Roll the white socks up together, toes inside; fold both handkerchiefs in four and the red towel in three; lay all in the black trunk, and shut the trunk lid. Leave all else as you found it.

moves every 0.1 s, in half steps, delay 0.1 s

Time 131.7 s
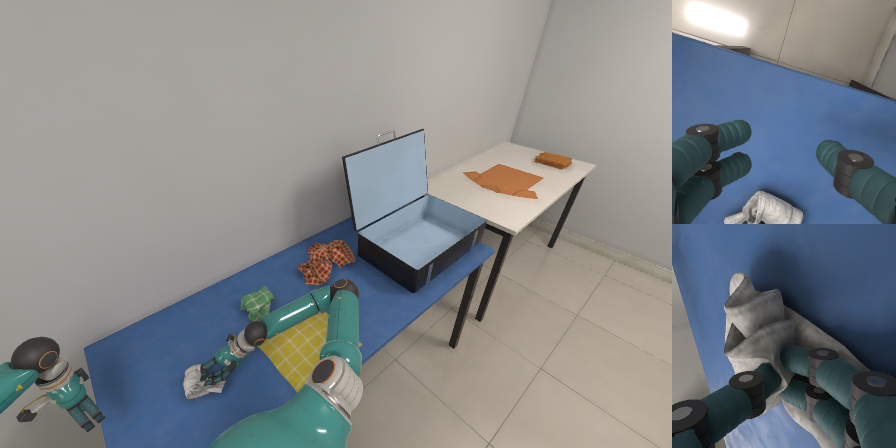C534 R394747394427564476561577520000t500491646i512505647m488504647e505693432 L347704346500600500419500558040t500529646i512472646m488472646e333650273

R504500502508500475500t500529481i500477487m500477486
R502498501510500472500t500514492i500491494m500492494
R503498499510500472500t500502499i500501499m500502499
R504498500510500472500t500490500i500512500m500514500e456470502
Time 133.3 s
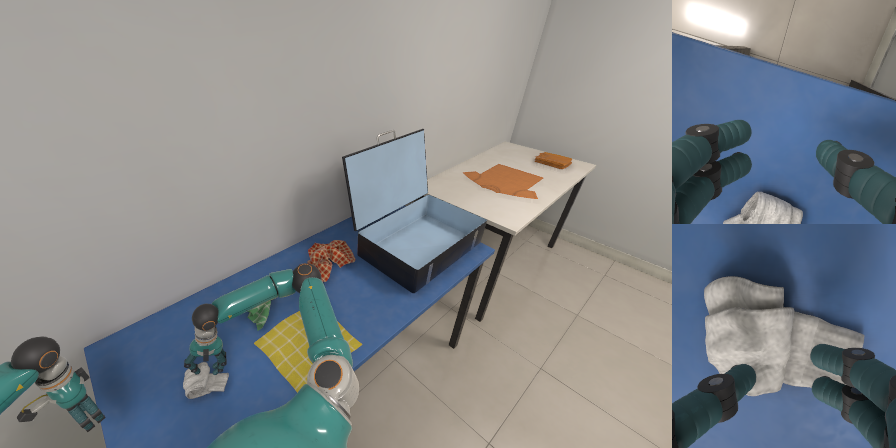C534 R395734394481598494594520527034t500474645i512525647m488525647e473672429 L347704346500600500419500558040t500529646i512472646m488472646e333650273

R452432488508518472500
R471460491503510481500
hold
hold
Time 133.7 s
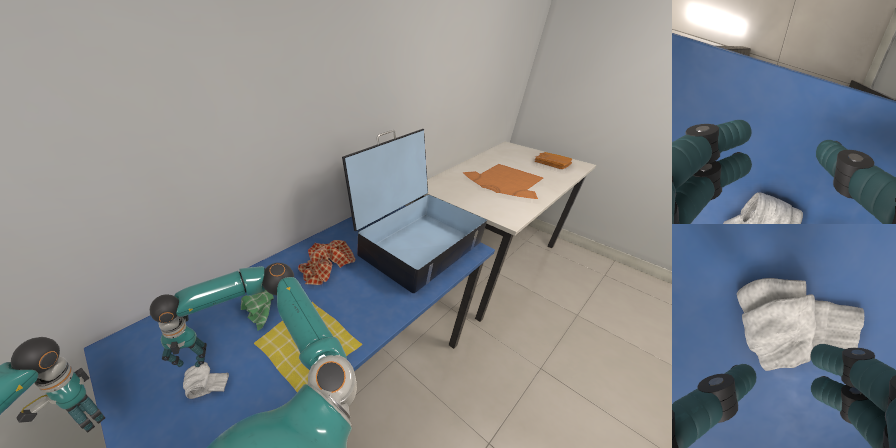C534 R386721392499600500599501517034t500474645i512525647m488525647e456664420 L347704346500600500419500558040t500529646i512472646m488472646e333650273

hold
R491514495504494488500t500502501i500498500m500498500
R482528491508488477500t500505499i500495499m500496499
R480536487510484472500t500502500i500498500m500499500
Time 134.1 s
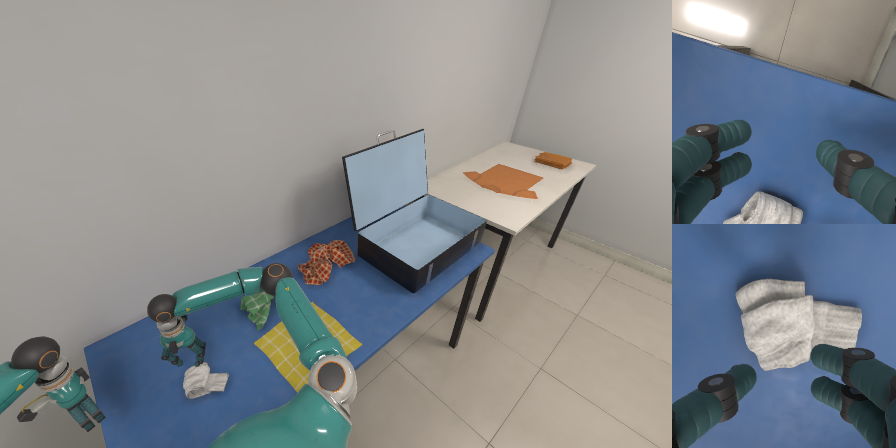C534 R386722392503600500598497518033t500474645i512525647m488524647e453664418 L347703346500600500419500558040t500529646i512472646m488472646e333650273

R480536490510484472500
R480534490509484473500i500501500
R480534490509484473500
R481536488509484473500
